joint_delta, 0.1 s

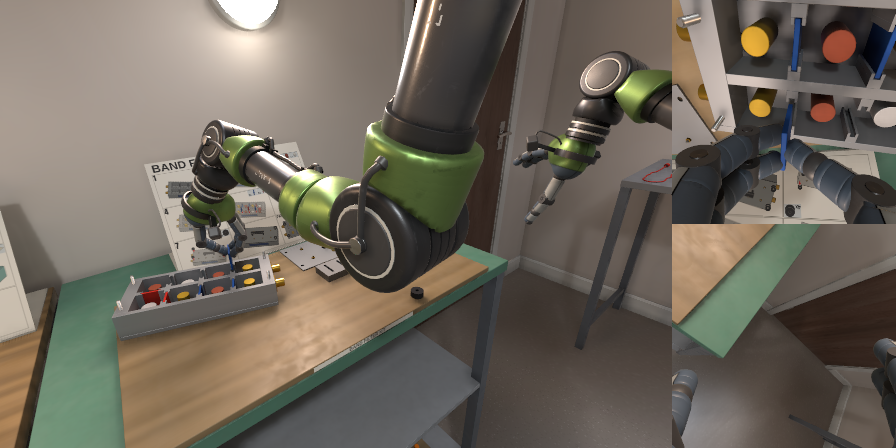R joints 5 -24 139 16 -108 25, 394 -221 186, 67 -7 -74, 62 -48 62, 126, tips 0 -75 146, 12 74 147, -12 74 147. L joints 19 9 95 -23 -73 -108, 578 403 112, 34 -15 -93, 14 98 -11, 0, tips 0 8 144, 12 -7 146, -12 -7 146. Torso joints 783. Base. Camera -70 411 404, 86 -34 -38, -39 -92 -6

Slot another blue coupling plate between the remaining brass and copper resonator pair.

Ri500500500m500500500 L501495499500506502500t500482491i500514493m500516492
